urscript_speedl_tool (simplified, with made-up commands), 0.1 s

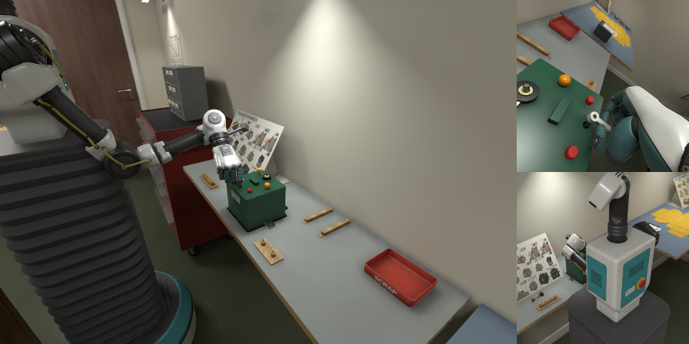R -87 392 693, 4 100 -7, 43 -8 -90, 0, tips 20 36 106, 20 54 107, 7 45 63, -10 43 56, -22 41 51. Base. Camera 1333, -1 44 90, 100 3 0

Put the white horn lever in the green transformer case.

speedl(in_tool([-0.005, 0.005, -0.004, 0.00, 0.00, 0.00]), a=5)
rq_move(254)
set_thumb([0.000, 0.000, 0.000])
set_index([0.000, 0.000, 0.000])
set_middle([0.000, 0.000, 0.000])
set_ring([0.000, 0.000, 0.000])
set_little([0.000, 0.000, 0.000])
set_base([0.000, 0.000, 0.00])
